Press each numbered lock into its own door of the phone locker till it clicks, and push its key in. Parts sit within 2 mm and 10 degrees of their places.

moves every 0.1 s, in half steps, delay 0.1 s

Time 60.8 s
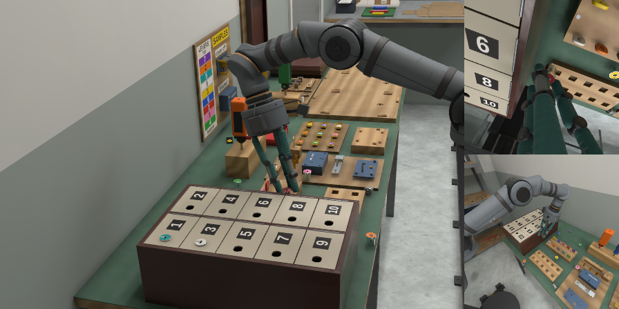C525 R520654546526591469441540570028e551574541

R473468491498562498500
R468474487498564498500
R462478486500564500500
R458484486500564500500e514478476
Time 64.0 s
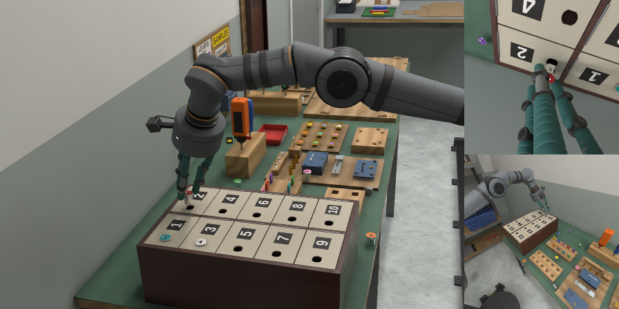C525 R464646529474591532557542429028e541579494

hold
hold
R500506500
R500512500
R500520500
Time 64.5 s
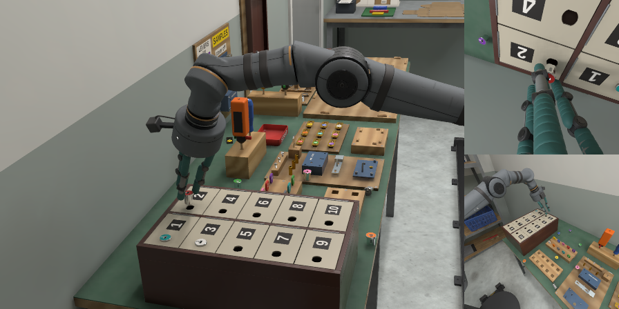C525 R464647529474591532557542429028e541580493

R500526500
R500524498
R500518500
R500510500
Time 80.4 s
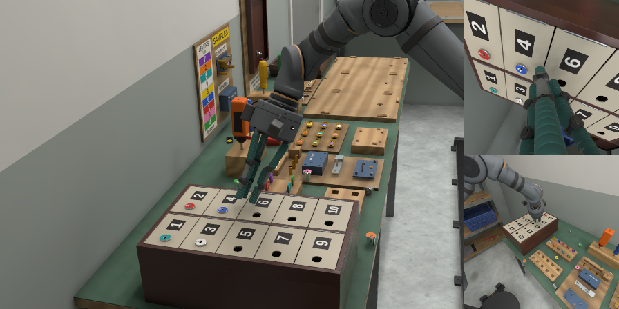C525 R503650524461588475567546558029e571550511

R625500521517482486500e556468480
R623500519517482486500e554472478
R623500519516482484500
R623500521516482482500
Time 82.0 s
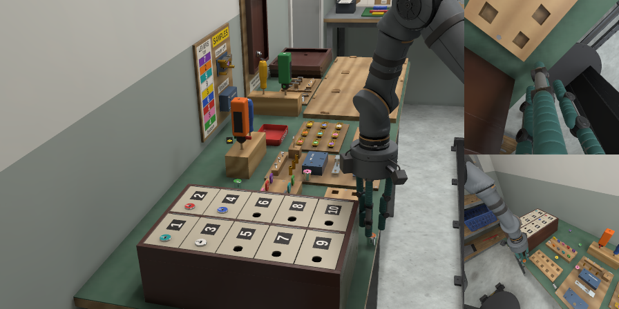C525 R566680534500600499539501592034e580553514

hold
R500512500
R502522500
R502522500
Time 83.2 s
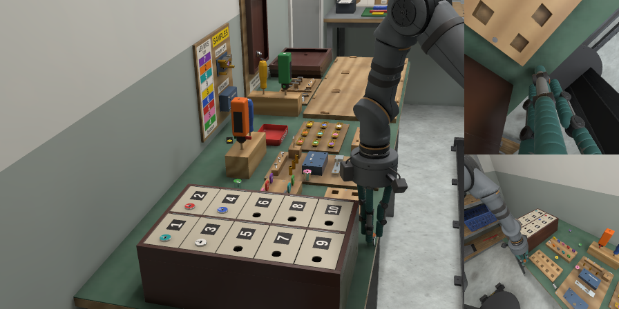C525 R566685534500600500539500592022e579556516

hold
hold
R500482500500506500500
R500460500500512500500
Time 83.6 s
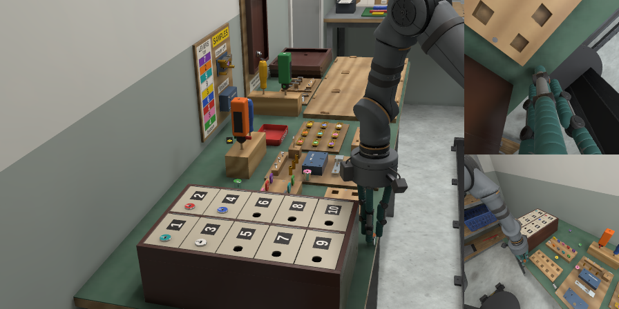C525 R566684534500600500540500592022e580555516

R500426500500526500500
R500396498500542500500
R495380494500550500500
R485384490498550498500
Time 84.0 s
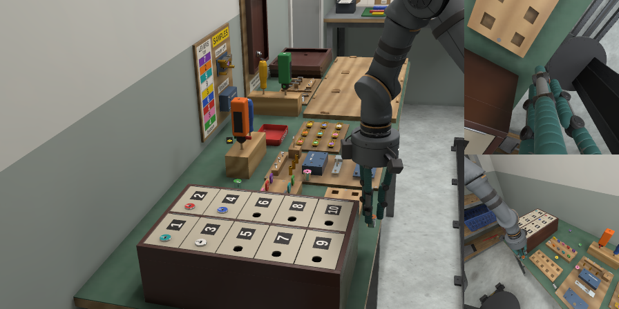C525 R566666533499600501560500580022e588541505

R459404474498550498500
R431428455498550498500
R409456441500550500500
R398478432500552500500
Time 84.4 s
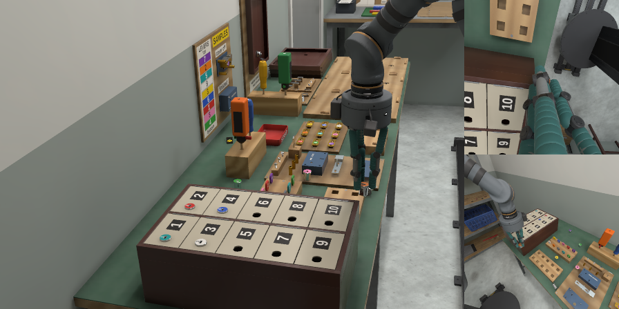C525 R555647527500600500586500552022e588537494

R396490431500552500500e454526467
R396492431498550502500
R398490428498550504500
R396490431500550502500
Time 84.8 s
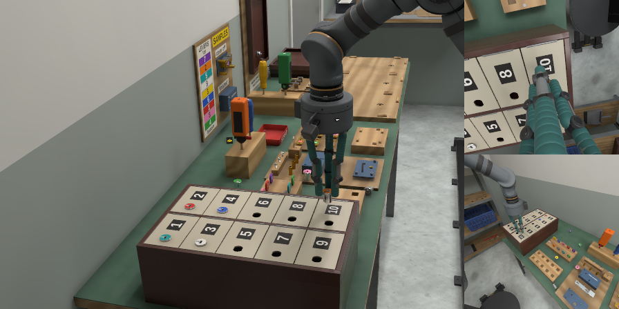C525 R533644512501600500599499515022e577543487

R396490433500550502500
R396492433500550502500
R396492431498552502500
R398494432498550502500
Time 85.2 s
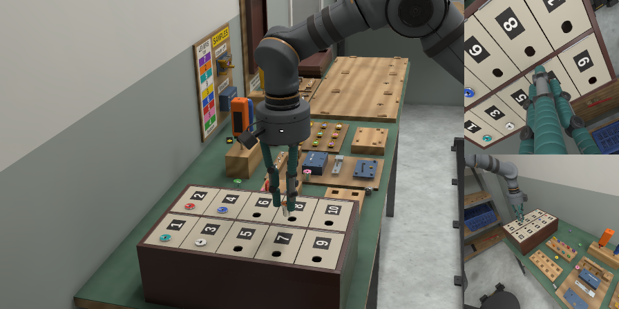C525 R513642499501600501598499482022e566549483

R411508441500544502500
R427524454500538504500
R455530473498528504500
R481528490498516502500
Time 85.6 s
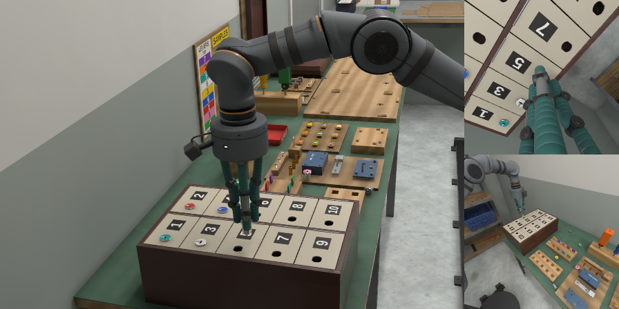C525 R494644486501600501586499449022e551562480

R494516501498508502500
hold
hold
hold
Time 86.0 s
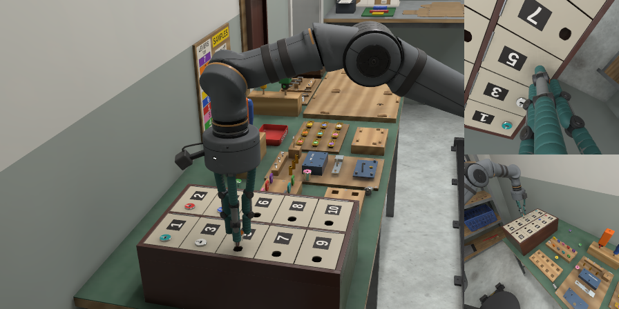C525 R491647485500600500582500443022e549566479

R498506500
R496512500
R496522500
R498528500
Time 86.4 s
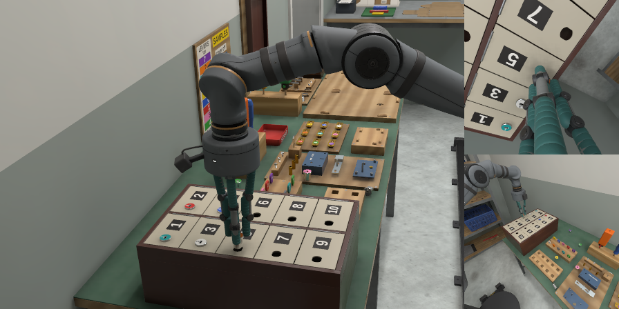C525 R491650485500600500582500443022e549567479

R500528500
R500524500
hold
hold
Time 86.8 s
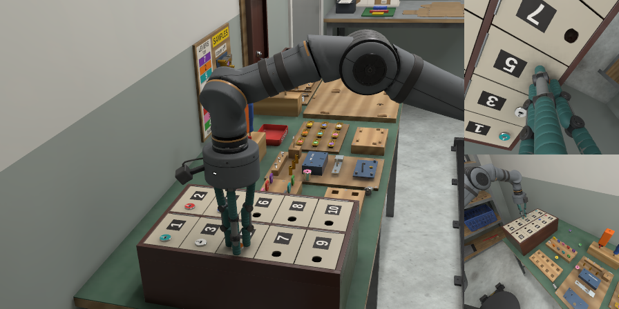C525 R491655485500600500582500443022e548569479

hold
R500502500500500500510
hold
hold
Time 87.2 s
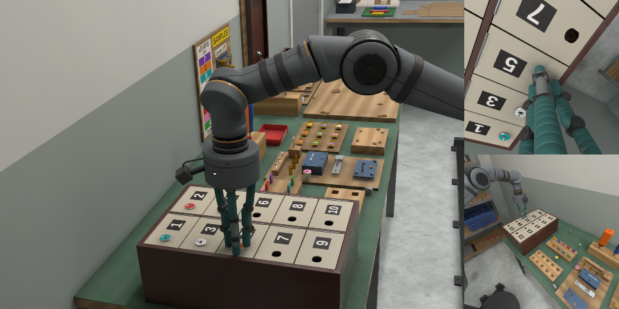C525 R491655485500600500582500443029e548569479

R502502500
R502498500
R502490500
R500486500500500500476
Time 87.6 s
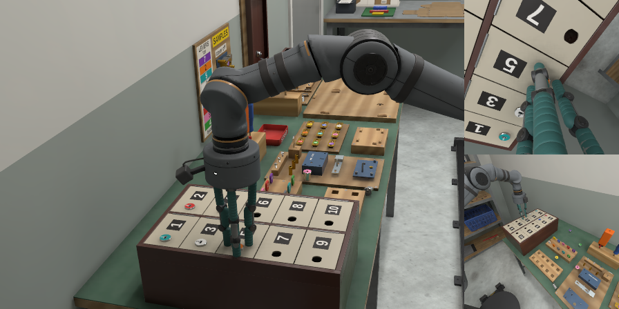C525 R491654485500600500582500443032e549568479

hold
hold
hold
hold
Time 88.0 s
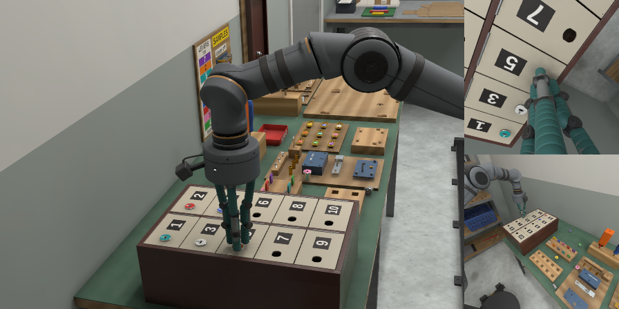C525 R491653485500600500582500443008e549568479

hold
R500504502
R500512500
R500520500
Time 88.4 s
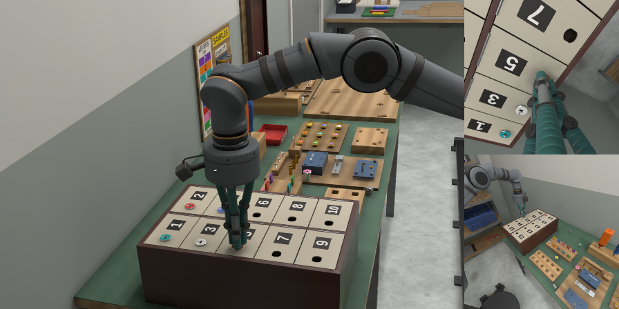C525 R491653485500600500582500443006e548568479

R500522500
R500530500
R500536500
R500538500
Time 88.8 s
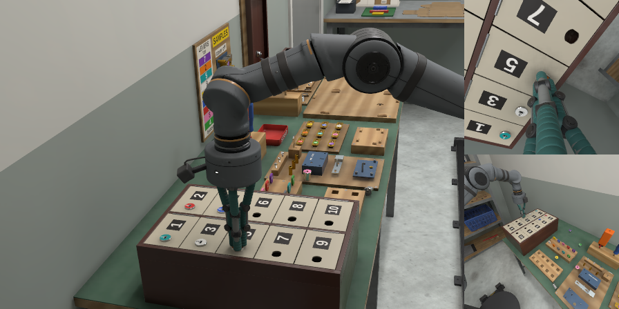C525 R491654485499600500582501443005e548569479

hold
hold
R500524498
R498512500
R497496506502500498500
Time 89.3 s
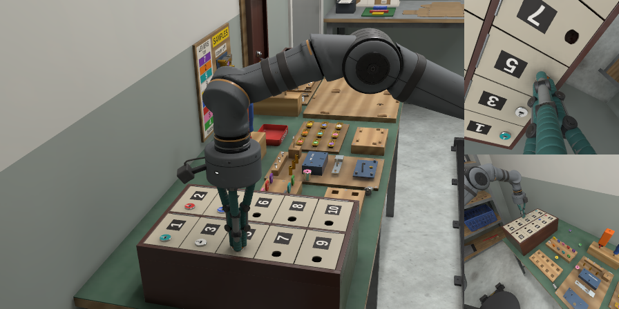C525 R491654485500600500582500443004e548569479

R492484519502500502534
R481478552503500510500
R471480586505498513500
R465486608508496515500e499506548
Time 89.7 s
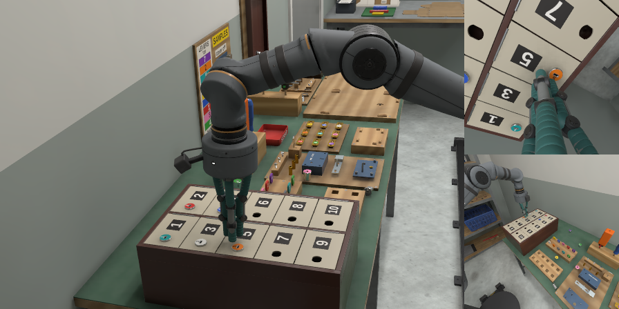C525 R488651493496600502582505443015e549567481

R460492613510496515500
R460494613510498517500
R460492615510498517500
R460492617510496517500
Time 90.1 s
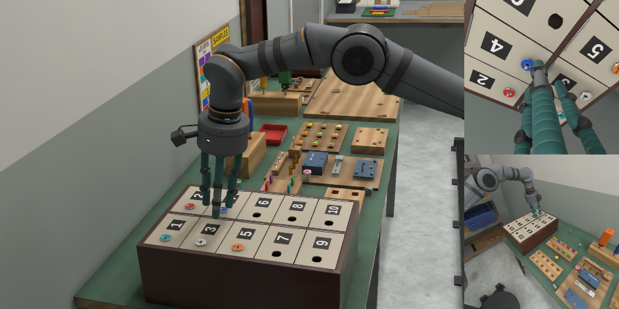C525 R479649521483598510582520446040e548570496

R460492613510496517500
R460492613510496519500
R460494613510496519500
R458500615510498517500
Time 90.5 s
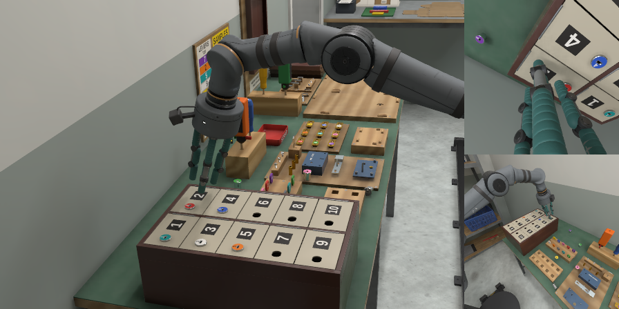C525 R471647546470594516580534451040e546574510

R458508615510498517500
R460526611510496519500
R463542603510496519500
R467564586510498519500
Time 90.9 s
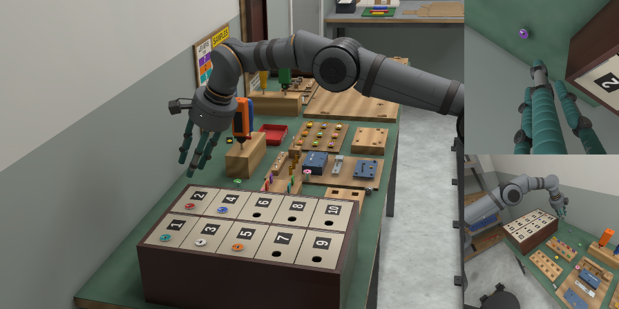C525 R463653570459589522577546456040e544585526

R471586571512498519500
R479598548512498517500e503586512
R485596528510498515500
R491578511507498513500
